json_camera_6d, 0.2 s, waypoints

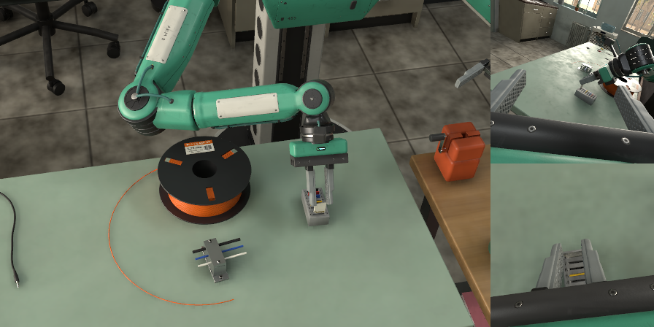R 155 73 1554, 7 99 14, -99 8 -12, 23. L 480 -127 1526, -79 48 -39, -62 -67 42, 110. Camera 1252, 3 -68 -73
{"right": {"position": [0.155, 0.073, 1.554], "rotation": [0.132, 0.131, -0.983, -0.989, 0.084, -0.121], "gripper": 0.023}, "left": {"position": [0.480, -0.127, 1.526], "rotation": [0.054, -0.568, -0.821, -0.616, -0.666, 0.420], "gripper": 0.110}}

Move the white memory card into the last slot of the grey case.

{"right": {"position": [0.155, 0.074, 1.557], "rotation": [0.131, 0.130, -0.983, -0.989, 0.085, -0.121], "gripper": 0.000}, "left": {"position": [0.480, -0.127, 1.526], "rotation": [0.053, -0.569, -0.821, -0.616, -0.665, 0.421], "gripper": 0.110}}
